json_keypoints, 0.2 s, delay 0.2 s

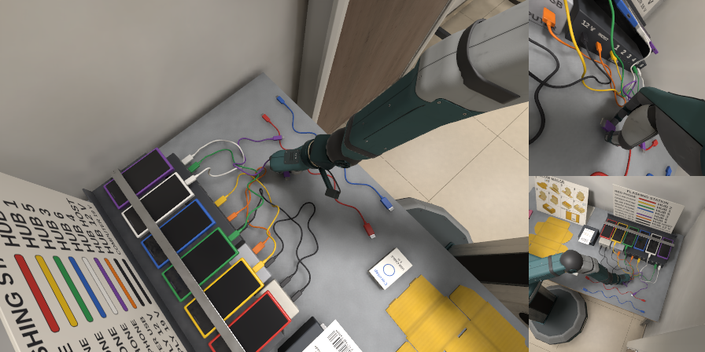R 547 331 15, 9 -9 -99, 73 68 1, 5, tips 13 30 125, 16 57 125, 7 45 65. Base. Camera 372 502 719, 27 -16 -95, -64 -77 -5
{"arm": {"points": [535.3, 341.5, 134.1, 537.4, 322.3, 15.0, 555.9, 339.6, 15.3], "thumb": [12.8, 30.5, 124.5], "index": [16.0, 56.9, 125.4], "middle": [6.6, 44.7, 65.0]}, "base": [0.0, 0.0, 0.000]}

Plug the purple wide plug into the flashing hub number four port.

{"arm": {"points": [557.1, 317.6, 132.1, 543.3, 328.4, 12.9, 561.8, 336.1, 13.2], "thumb": [16.0, 39.4, 122.1], "index": [17.2, 51.4, 123.7], "middle": [6.6, 44.8, 64.9]}, "base": [0.0, 0.0, 0.001]}
